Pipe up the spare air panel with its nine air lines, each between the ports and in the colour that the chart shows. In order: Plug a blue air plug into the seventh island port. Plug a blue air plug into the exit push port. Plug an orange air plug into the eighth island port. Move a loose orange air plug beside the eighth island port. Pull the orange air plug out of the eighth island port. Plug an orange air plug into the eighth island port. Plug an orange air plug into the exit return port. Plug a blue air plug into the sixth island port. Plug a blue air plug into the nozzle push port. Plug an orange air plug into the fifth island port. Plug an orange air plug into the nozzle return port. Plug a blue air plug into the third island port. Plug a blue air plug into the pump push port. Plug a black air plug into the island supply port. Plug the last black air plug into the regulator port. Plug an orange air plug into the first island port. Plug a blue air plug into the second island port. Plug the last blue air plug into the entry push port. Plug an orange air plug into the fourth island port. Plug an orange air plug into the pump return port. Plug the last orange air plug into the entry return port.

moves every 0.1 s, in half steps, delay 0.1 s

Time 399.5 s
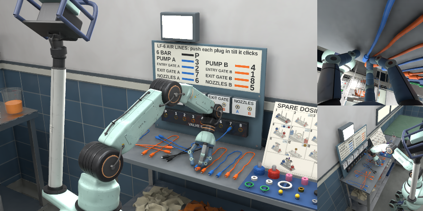C519 R539698632471582450583495444018t500465646i502506644m492504647e504606609

Rt500501501m502500500
Rt500500501
Rt500499500m504500499
R498512498m506501499
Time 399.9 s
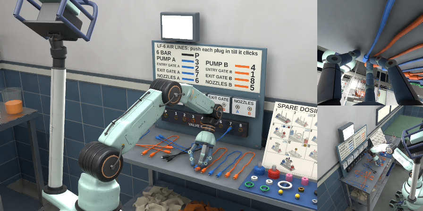C519 R539698632471582450583496444018t500465647i502506644m491504647e504606609

R498502498t500498499m507501498
R494498501m509502498
R489498507m508502498
R483500512m503500499
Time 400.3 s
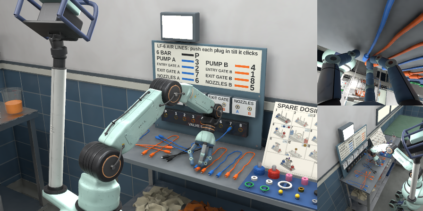C519 R539697632471582450583495444019t500464646i505506645m493504647e503605609

R481502512t500500501m501500499
R485504510t500501501m500499499
R493504507
R498504502
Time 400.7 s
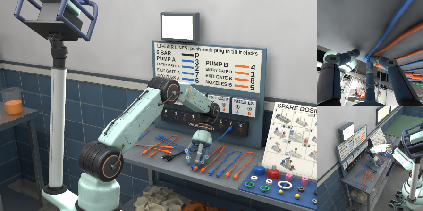C519 R536697634472582450583495444019t500464647i505506646m492504647e502605610

R506506497
R508506495m503501499
R506506495m505502499
R504510498m507504499
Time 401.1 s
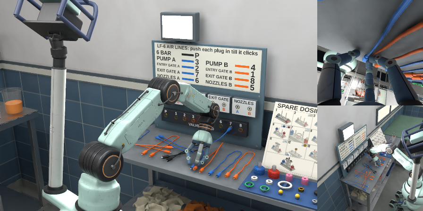C519 R536697633471582450583495444017t500464647i504503645m491503647e502605610

R502516498m508505499
R502518498m509505499
Rt500500499m511506498
Rm511505498
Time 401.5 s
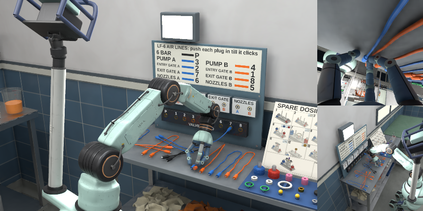C519 R537697633471582450583495444016t500464647i503502644m493505647e503606610

hold
Rt500501500m510503497
Rt500502500m510501497
Rt500503500m509499496
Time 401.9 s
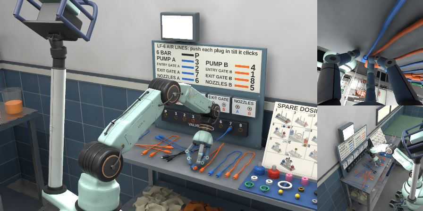C519 R537698633471582450583495444016t500464646i503502644m493506647e503606610

Rm509498496
Rt500503501i501500503m504495500
R500514498t500503501m504496500
Rt500504501i501500503
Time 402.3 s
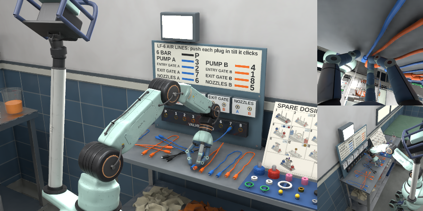C519 R537698633471582450583495444014t500466646i502501644m493505647e503606610

R500514496t500505500i499500502m507497499
Rt500506500i498499502
Rt500506499m508497498
Rt500506500m509498498
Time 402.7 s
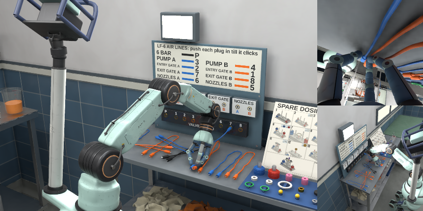C519 R537697633471582450583495444010t500471647i501499646m491502649e503606610

Rt500506500
Rt500505500
Rt500506500
Rt500506500
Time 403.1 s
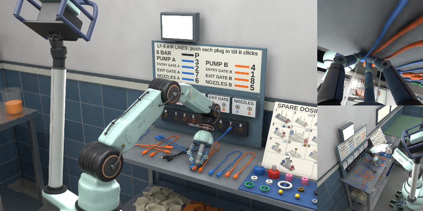C519 R537697633471582450583495444006t500479647i500498646m490501650e503606610

Rt500505500
Rt500506497i492497495m517495492
Rt500506497
R498514496
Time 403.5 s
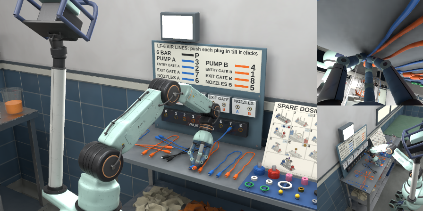C519 R537697634471582450583495444003t500482647i500499647m491501650e503606610

hold
hold
R498506498
R498498498
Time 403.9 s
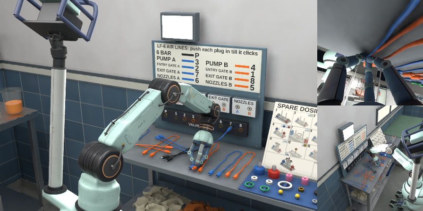C519 R537697633471582450583495444003t500482647i500498646m491501650e503606610

R498498496
hold
hold
hold
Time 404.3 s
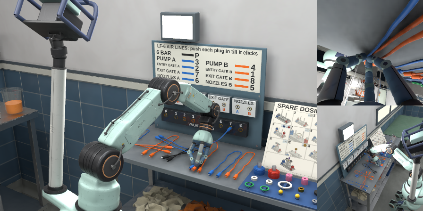C519 R537697633471582450583495444003t500482647i501498647m492501650e502605609

hold
hold
Rt500491500i504505499m502503497
Rt500482498m501503497
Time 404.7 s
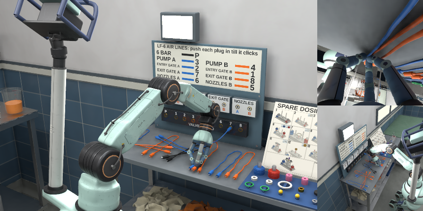C519 R537697633471582450583495444003t500482647i501498647m491501650e502605609

Rt500485496
Rt500486499
Rt500497501
Rt500501503m502499499
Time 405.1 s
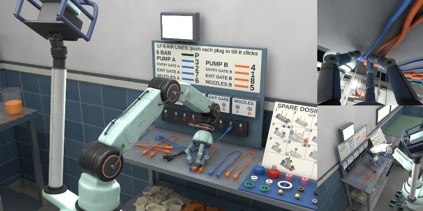C519 R537697633472582450583495444018t500464644i505502645m491505648e502605609

Rt500504502
Rt500503501
Rt500502500
hold
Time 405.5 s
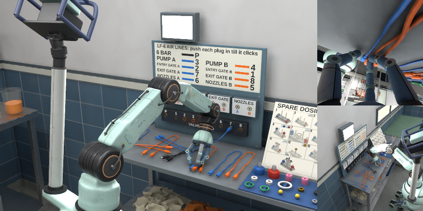C519 R537697633472582450583495444015t500467647i505502645m491505648e502605609

hold
R496494496
R489484491
R480478484500492500500
R476474480500484500500
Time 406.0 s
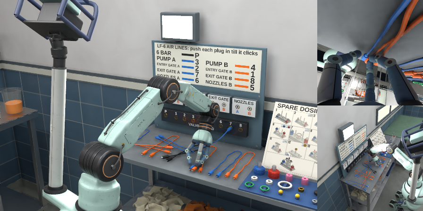C519 R536695632472582450583495444016t500468646i506502645m492504647e501603609

R478482484500488500500
R485492491
R493498495
hold
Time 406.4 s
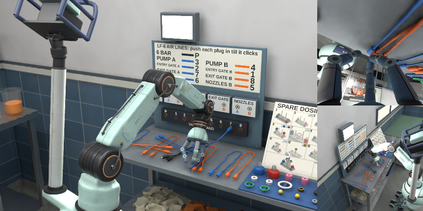C519 R531692629476582448587495451016t500468646i506502646m492504647e497596607

hold
hold
R504512500498508500500
R506520499498512500500
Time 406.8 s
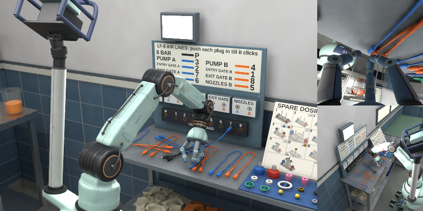C519 R531693628474582448586494449016t500468646i506502646m492504647e498597607

R504520502500510502500
R498512502
R492506505
R485504508
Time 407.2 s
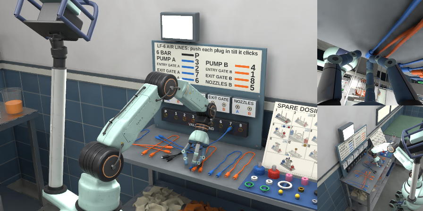C519 R532695629471582450583495445015t500468646i504503645m491504648e500599607

R481502510i502500501
R483500512i501500500
R491500509i500501500
R496502502
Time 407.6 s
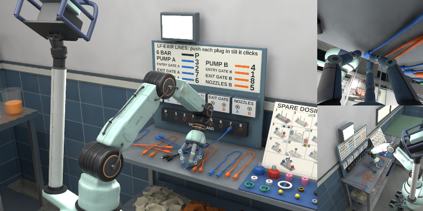C519 R528696631472582450583495445016t500468646i506503646m492504647e498598608

R506506495i499500500
R513508491
R511510493
R506512497
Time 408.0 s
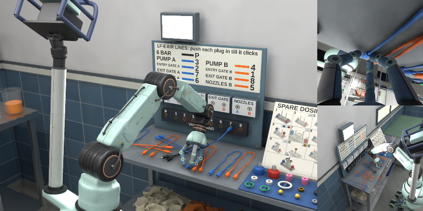C519 R530697630471582450583495445016t500468646i506503646m492504647e499599608

R502514500
R500514500
R500516500
Rt500501501i500500499
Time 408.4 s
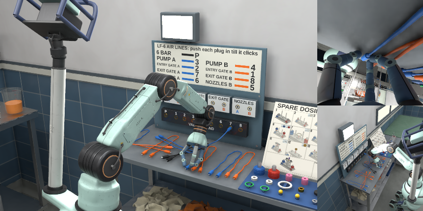C519 R530698630471582450584496445015t500469646i505503646m492504647e500600608

Rt500501502
R502514500498500496500
Rt500500502
Rt500499502
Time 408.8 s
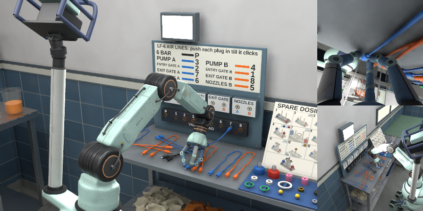C519 R530698630471581450584497445015t500470647i506503645m492504647e500600608

Rt500498502i499500500
Rt500497501
Rt500496501
Rt500506499i498499501m506497499
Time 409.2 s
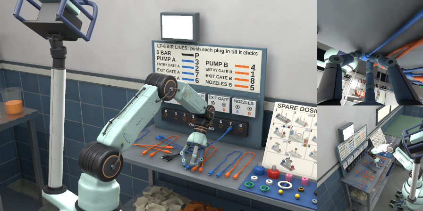C519 R530698630470581450584497445015t500469647i506503645m492504647e500600608

R502512498t500505500
Ri498499501m506497499
Rt500505500i497498500m507497498
Rt500505500i496498500
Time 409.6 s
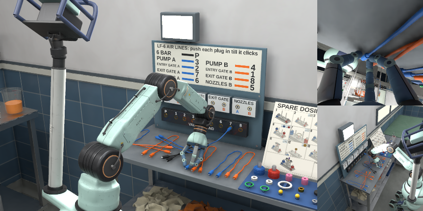C519 R530698630471581450584496445012t500471647i505502647m493503649e500600608

Rt500506500i495498500
Rt500506500
Rt500506499
Rt500504499i500501499m505500497
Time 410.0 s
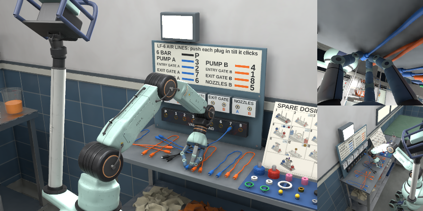C519 R530698630471581450584496445010t500473647i503501648m492502649e500600608

Rt500515494i481490487m523490485
Rt500529485i467482468m538481465
Rt500538476i458477448m547476445
Rm546478446
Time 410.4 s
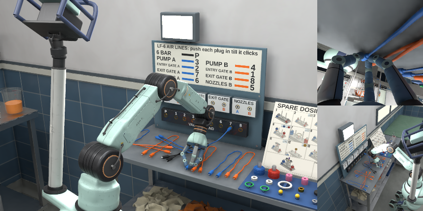C519 R530698630471581450584496445005t500477645i502500646m493499648e500600608

hold
R500508500t500534478
hold
R498508500t500534479
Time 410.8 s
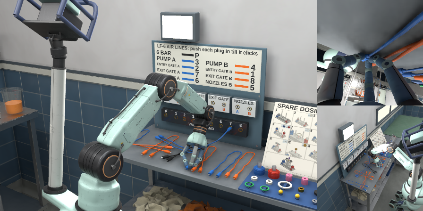C519 R530698630471581449584495445004t500478644i502501646m493499648e499600609

hold
hold
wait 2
R500486500
R500462500502498502500
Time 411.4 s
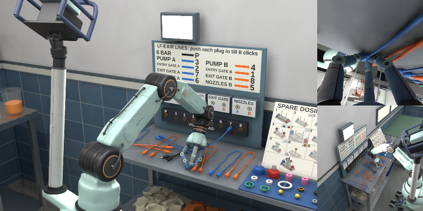C519 R530698630472581449584495445004t500478644i502501646m493499648e499600608

R500436500513482507500t500531481i461477453m544479451
R502420502524464514500t500526486i465479463m540481461
R500420502532450517500i465480464m539482462
R500428504536442516500t500529483i463478458m542480456
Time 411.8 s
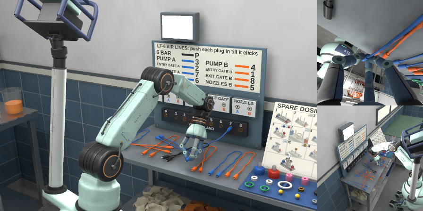C519 R530684631475586455592507462004t500478644i502501647m493499648e493588602

R503434512538438514500t500532481i460477452m545479450
R506438517538436514500t500534479i459476449m546478447
R507446525535434510500
R510452535533432507500m546478446
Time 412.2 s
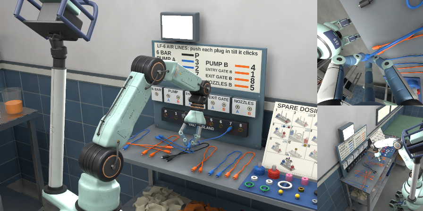C519 R531672633482593469598520505004t500478644i502501647m493499648e488579595

R512458539532430503500
R512464541532430501500
R510466543530428497500
R512468543527426493500
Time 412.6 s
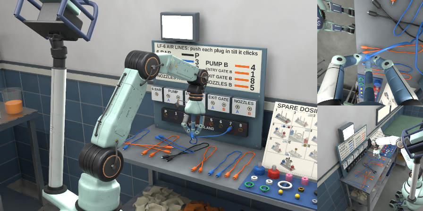C519 R533663641492599486581515557004t500479644i502501647m493499648e483574590

R512470543525428491500
R510474543525428487500
R510474543524426483500
R510476541522428482500
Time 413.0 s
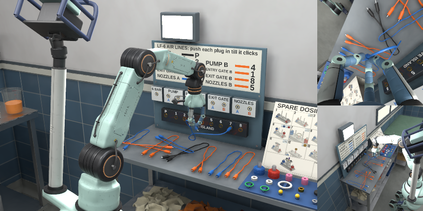C519 R536655653503600506532493594004t500479644i502501647m493499648e479570586

R512476541520428478500
R512478543517430474500
R512480543515430470500
R512480543515432466500
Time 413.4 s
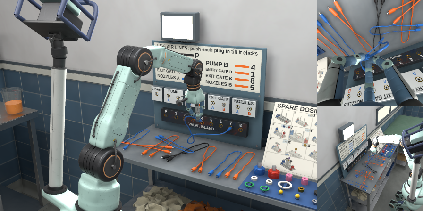C519 R539650662512596524477479595004t500479644i502501647m493499648e477568584

R515480545512434465500
R519482548510434463500
R523486552508438461500
R528490557508444461500
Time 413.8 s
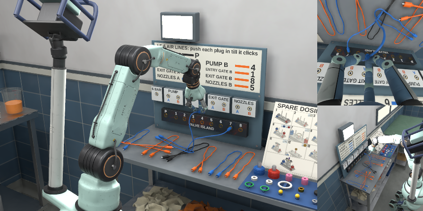C519 R543646672520590539435483574004t500479644i502501647m493499648e476568584

R535500563507456467500
R541510564504470478500
R534510553503486488500
R522506534502496496500
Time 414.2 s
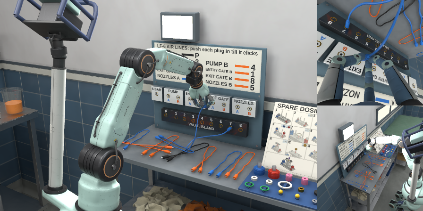C519 R551646687526582550411500546004t500479644i502501647m493499648e482574592

R510500515t500531481i461477453m544479450
Rt500526486i465479463m540481461
Rt500524488i467481467m538483465
hold
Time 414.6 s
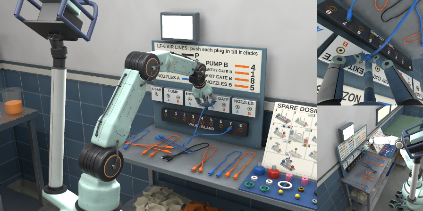C519 R553646690526582551411500546004t500478644i502501647m493499648e483576593

hold
hold
R504500504502498500500
R509500507502496500500
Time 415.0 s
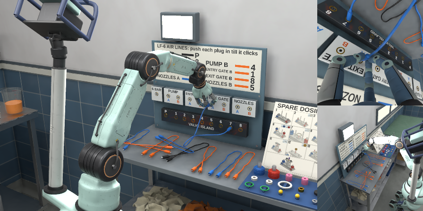C519 R553646690526582551411500546005t500478645i502501647m493499648e483576593

R511500509500496500500
R509500511
R507500511
R505500510
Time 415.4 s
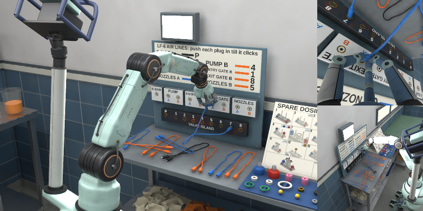C519 R555646692525581552410500543005t500478645i502501647m493499648e485578595

R507502509t500526486i465480464m540482462
R507502511t500529483i462478458m542480456
Rt500532480i460477452m545479450
R505502508t500534478i459476448m545478446
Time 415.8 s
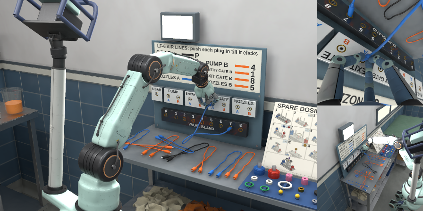C519 R556646693525582552410500544004t500478644i502501647m493499648e486579596

hold
Rt500533479
hold
R507502509500498500500
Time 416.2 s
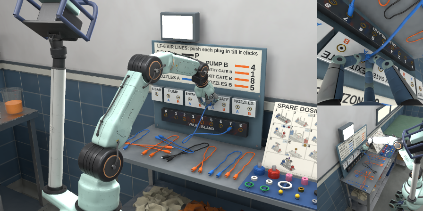C519 R556646693525582552410500544004t500479644i502502647m493500648e486579596

R509502511502496500500
R509504511502496500500
R507504509
R507504511
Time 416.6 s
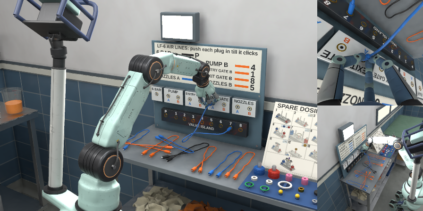C519 R557646694524581553409500542004t500479644i502502647m493500648e487580597

R509504513
hold
R507504511
R505504508
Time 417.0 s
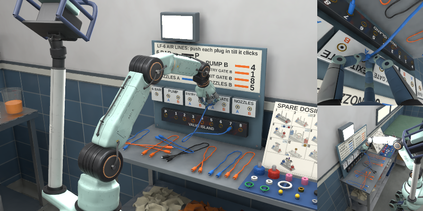C519 R557646694524581553409499542004t500479644i502502647m494500648e487580597

R502502504
R500502500
R500502498
hold
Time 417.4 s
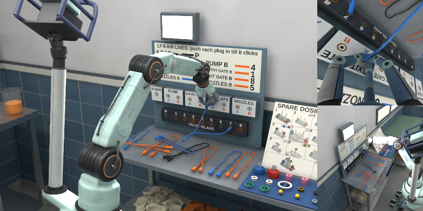C519 R557646694524581553409500542004t500479644i502502647m493500648e486579596

R500502500
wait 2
Rt500499498i484490486m521492485
Rt500481500i504501499m500504499
Rt500480499
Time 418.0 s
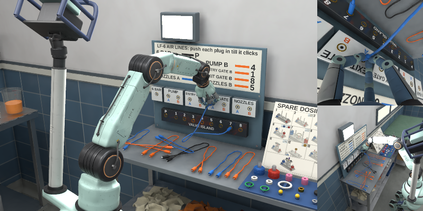C519 R556646694524581553409500542006t500476644i503501647m493499648e486579596

Rt500479498m500505499
Rt500498501
Rt500507502
Rt500511503
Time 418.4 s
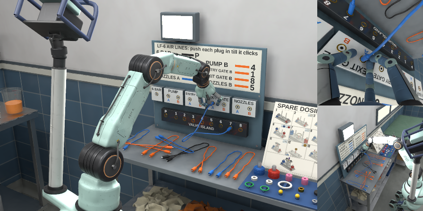C519 R557646694524581553409500542022t500458644i506503646m492504647e486579596

Rt500507502
hold
hold
hold
